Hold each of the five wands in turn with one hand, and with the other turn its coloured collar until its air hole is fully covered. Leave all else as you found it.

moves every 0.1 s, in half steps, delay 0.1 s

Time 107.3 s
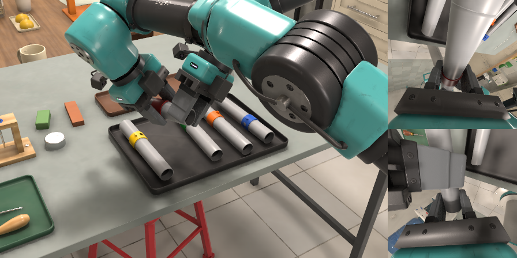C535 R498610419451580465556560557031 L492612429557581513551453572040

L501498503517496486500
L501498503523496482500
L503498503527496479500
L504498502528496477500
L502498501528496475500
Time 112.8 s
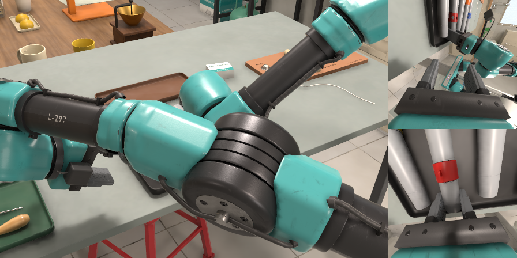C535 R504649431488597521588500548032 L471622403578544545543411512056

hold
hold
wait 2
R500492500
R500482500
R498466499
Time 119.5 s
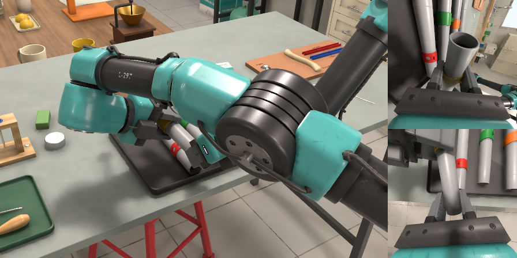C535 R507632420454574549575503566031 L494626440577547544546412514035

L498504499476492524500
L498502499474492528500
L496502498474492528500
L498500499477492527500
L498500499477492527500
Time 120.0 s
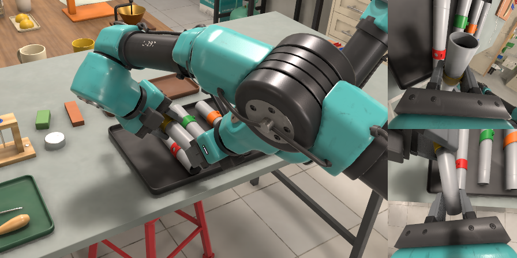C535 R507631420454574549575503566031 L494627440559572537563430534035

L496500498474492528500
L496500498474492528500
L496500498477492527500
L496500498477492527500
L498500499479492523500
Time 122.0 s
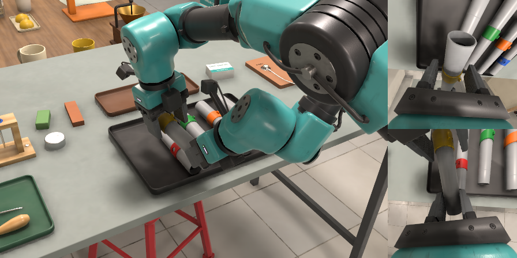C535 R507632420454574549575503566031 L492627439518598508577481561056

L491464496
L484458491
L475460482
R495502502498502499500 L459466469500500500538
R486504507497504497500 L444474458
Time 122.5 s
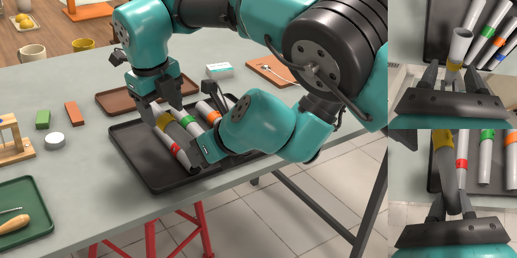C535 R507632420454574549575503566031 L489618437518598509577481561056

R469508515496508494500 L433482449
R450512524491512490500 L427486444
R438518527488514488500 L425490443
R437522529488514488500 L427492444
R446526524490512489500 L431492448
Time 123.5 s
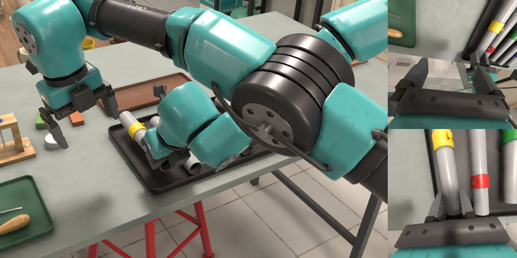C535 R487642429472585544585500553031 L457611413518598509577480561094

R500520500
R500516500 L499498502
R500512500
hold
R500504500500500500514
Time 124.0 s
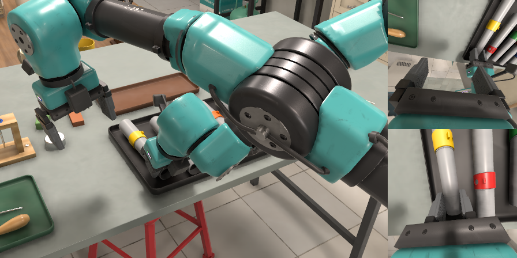C535 R487647429472586544585500553031 L457611412518598509577480561094

hold
hold
hold
hold
hold
R500492500
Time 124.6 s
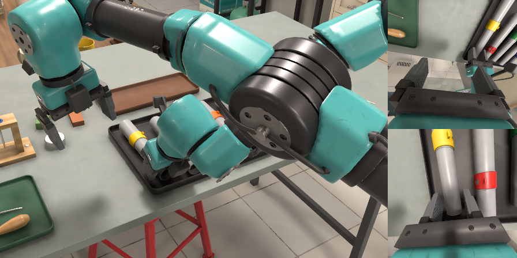C535 R487647429472586544585500553045 L457611412518598509577480561094

R502482501
R502464501
R503452499
R511442496
R523436493500500500540
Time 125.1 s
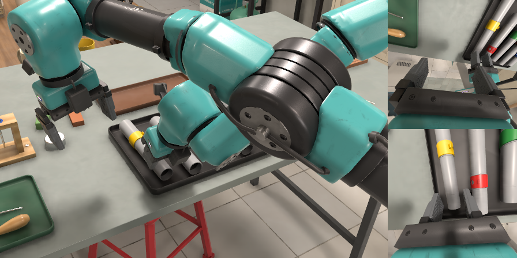C535 R488639429472585544585500553045 L457611412518598509577480561094

R538430488500500500540
R550428487500500500540
R550436487500500500538
R544446489
R532462492
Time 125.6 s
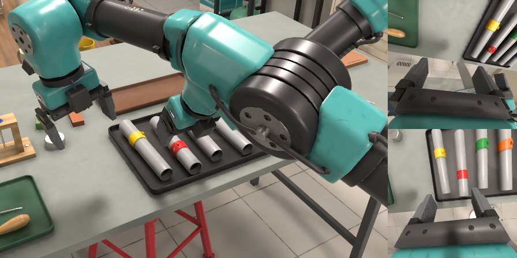C535 R499621426472585544584501553079 L457611412518598509577480561094

R519476495
R510490498
hold
hold
hold
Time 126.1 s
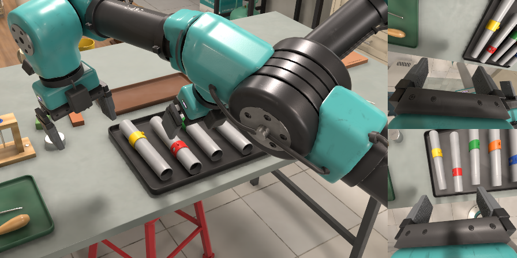C535 R503616425472585544585500553094 L457611412518598509577480561094

hold
hold
hold
hold
hold
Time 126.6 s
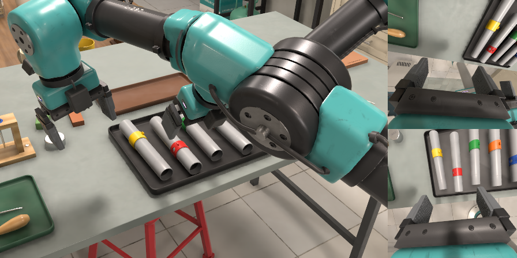C535 R503616425472585544585500553094 L457611412518598509577480561094

done
